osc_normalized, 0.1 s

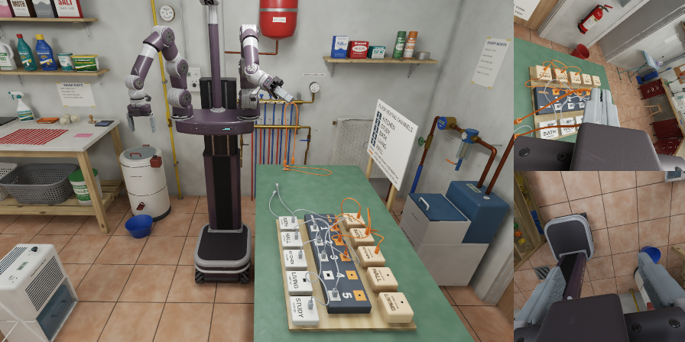R 278 -325 320, 1 0 -100, 0 -100 0, 94. L 442 367 518, 64 68 -34, 70 -36 62, 1. Base. Camera 1606 233 823, -88 0 -48, 0 100 1

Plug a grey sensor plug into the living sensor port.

[0.016, 0.000, -0.004, 0.000, 0.000, 0.000, -1.00, 0.018, 0.000, -0.006, 0.000, 0.000, 0.000, 1.00, 0.115, 0.000, -0.001]
